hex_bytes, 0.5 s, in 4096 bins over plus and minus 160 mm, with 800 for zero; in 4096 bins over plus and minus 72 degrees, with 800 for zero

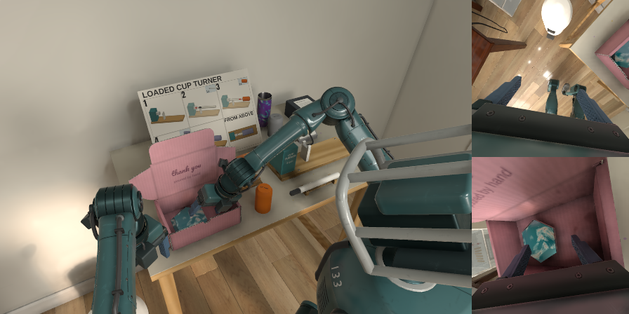R -88 710 604, -49 86 13, 81 39 44, 80. L -186 582 329, 0 100 0, 57 0 82, 110. Base. Camera 756, 0 64 77, 100 0 0

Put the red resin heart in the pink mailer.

8786CB4637ED804807521800800800800800800000800800800
